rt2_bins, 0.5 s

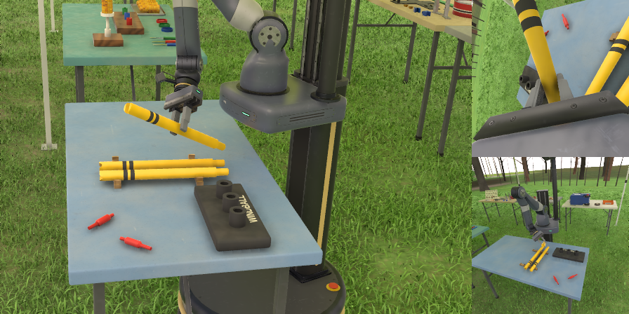R 366 34 184, 47 62 -62, 37 -78 -50, 29. Base. Camera 1207 1600 863, -51 -77 -39, -84 53 6

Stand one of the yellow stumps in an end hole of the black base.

0 123 170 159 150 74 167 255 128 128 128
